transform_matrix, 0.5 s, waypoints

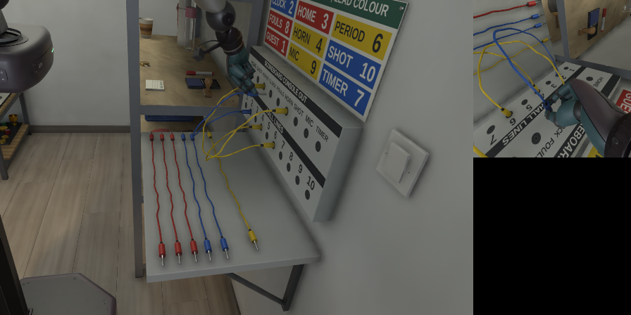R 678 95 275, 64 -37 -67, 0 87 -49, 2, tips 15 35 124, 19 58 127, 7 45 62, -11 43 55, -22 42 50. Base. Camera 350 -807 607, 28 81 -51, 96 -25 13
matrix: -0.765 0.002 0.644 0.678 -0.312 0.874 -0.373 0.095 -0.563 -0.487 -0.668 0.275; gripper: 0.002; thumb: 0.015 0.035 0.124; index: 0.019 0.058 0.127; middle: 0.007 0.045 0.062; ring: -0.011 0.043 0.055; little: -0.022 0.042 0.050
base: 0.000 0.000 0.000

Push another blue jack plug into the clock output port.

matrix: -0.757 0.055 0.651 0.685 -0.283 0.870 -0.403 0.096 -0.589 -0.489 -0.643 0.276; gripper: 0.000; thumb: 0.019 0.052 0.118; index: 0.019 0.039 0.119; middle: 0.007 0.045 0.063; ring: -0.010 0.044 0.056; little: -0.022 0.042 0.051
